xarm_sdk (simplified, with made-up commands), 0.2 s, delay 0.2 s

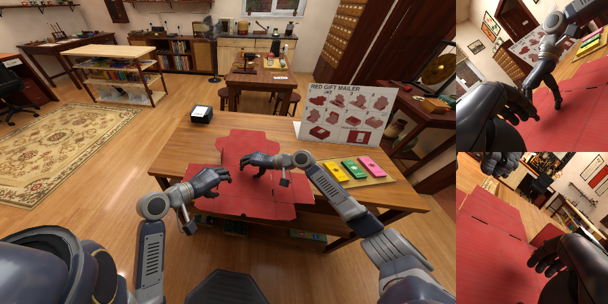R 534 -21 848, 11 35 -93, 28 89 37, 49, tips 15 15 123, 21 80 125, 4 80 125, -12 80 122, -27 82 109. L 400 74 915, 40 -36 -84, -63 56 -54, 51, tips 15 -14 125, 21 -80 125, 4 -80 125, -12 -80 122, -27 -82 109. Base. Camera 110 12 1393, 70 10 -71, 14 -99 0
right.set_servo_cartesian([534.3, -21.4, 848.1, 158.4, 0.1, 162.3])
right.set_gripper_position(437)
right.move_thumb(14.6, 15.3, 123.1)
right.move_index(21.0, 79.6, 125.3)
right.move_middle(4.1, 79.6, 124.8)
right.move_ring(-12.4, 80.1, 121.7)
right.move_little(-27.4, 81.9, 109.3)
left.set_servo_cartesian([399.7, 74.4, 914.9, -147.4, -0.1, -131.4])
left.set_gripper_position(449)
left.move_thumb(15.2, -13.8, 124.8)
left.move_index(21.0, -79.6, 125.3)
left.move_middle(4.1, -79.5, 124.8)
left.move_ring(-12.4, -80.2, 121.6)
left.move_little(-27.4, -81.9, 109.3)
base.move(0.0, 0.0, 0.0)

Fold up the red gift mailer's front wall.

right.set_servo_cartesian([533.1, -22.1, 836.0, 158.2, 0.0, 162.5])
right.set_gripper_position(552)
right.move_thumb(16.0, 2.8, 121.9)
right.move_index(20.9, 79.7, 125.3)
right.move_middle(4.1, 79.8, 124.8)
right.move_ring(-12.4, 80.9, 121.7)
left.set_servo_cartesian([343.9, 38.9, 841.8, -147.9, -0.2, -131.2])
left.set_gripper_position(448)
left.move_thumb(15.1, -14.1, 124.8)
left.move_index(21.0, -79.7, 125.3)
left.move_middle(4.1, -79.7, 124.8)
left.move_ring(-12.5, -80.0, 121.6)
base.move(0.1, 0.0, 0.0)
